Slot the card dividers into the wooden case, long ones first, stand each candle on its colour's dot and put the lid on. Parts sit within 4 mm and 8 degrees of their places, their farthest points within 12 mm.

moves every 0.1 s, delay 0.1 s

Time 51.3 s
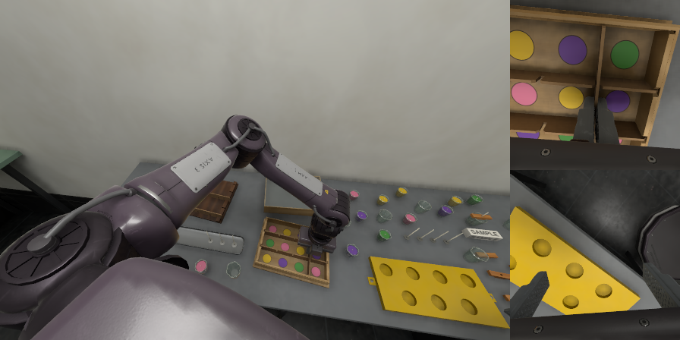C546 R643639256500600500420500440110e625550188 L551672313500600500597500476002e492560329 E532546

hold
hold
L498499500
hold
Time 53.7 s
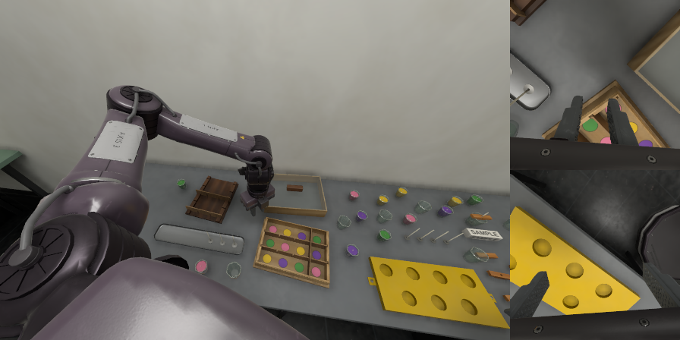C546 R643639256500600500420500440110e626550188 L502653343500600500583500556028e439548336 E532546

L469500519500483500500
L470500518500483500500
L470499518500484501500e483500493
L469499518500483501500e485499493
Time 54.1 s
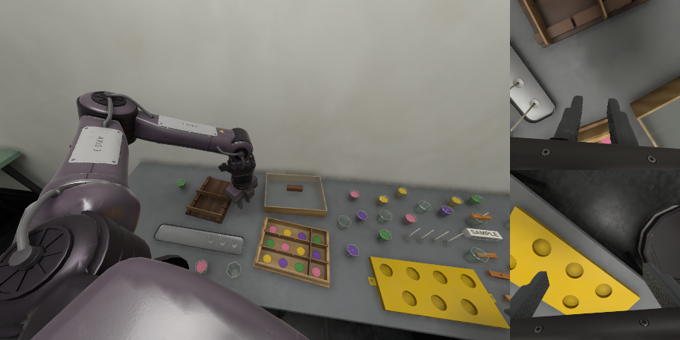C546 R644639256500600500420500440110e626550188 L487652353500600500563500577028e425548332 E532546

L469499518500483500500e484499492
L469499519501483500500
L465500521501484500500
L461500523500485500500
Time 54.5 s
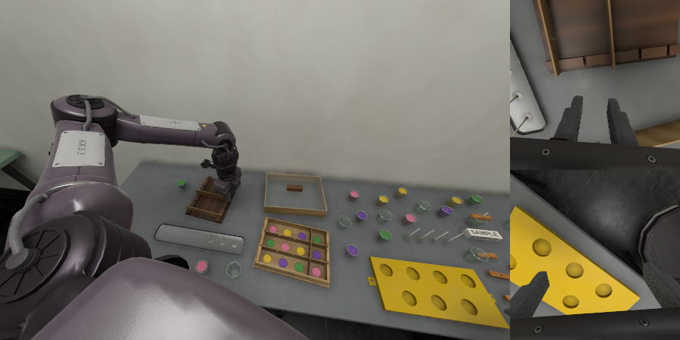C546 R644639256500600500420500440110e626550188 L475652360500600501544500590028e419549328 E532546

L459499524500487500500
L460499524500491500500
L467499520500494500500
L478499514
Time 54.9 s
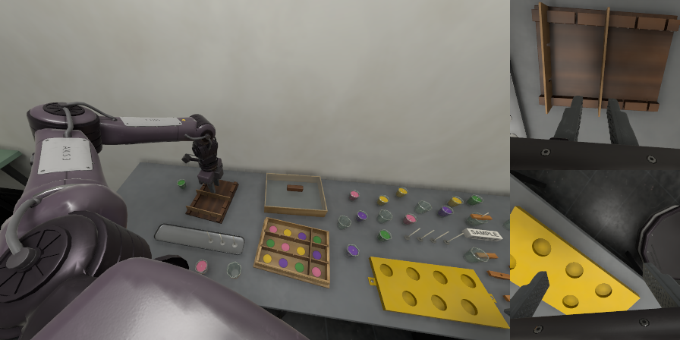C546 R644639256500600500420500440110e626550188 L457652371500600500527500596028e412550323 E532546

L488499507
hold
L499499499
hold
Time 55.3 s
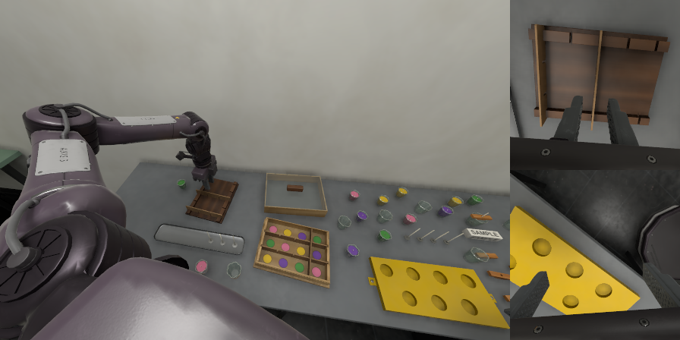C546 R644639256500600500420500440110e626550188 L453652374500600500526500597028e410550322 E532546

hold
L500504499
L500511499
L500521500
L501529500
